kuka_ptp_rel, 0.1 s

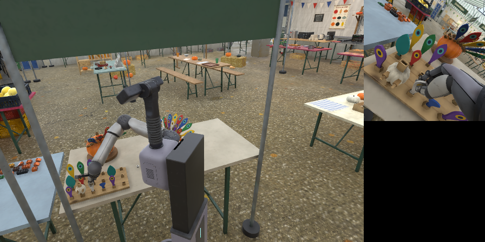R joints 111 0 55 99 -108 -75 153, 491 74 91, 18 18 -97, 70 -71 0, 0, tips 13 31 104, 22 41 105, 3 43 104, -9 34 53. Torso joints 765. Base. Camera -431 710 936, 39 -81 -43, -91 -41 -5

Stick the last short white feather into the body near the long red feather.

SET_ring({ring_x 0.0, ring_y 0.0, ring_z -1.2})
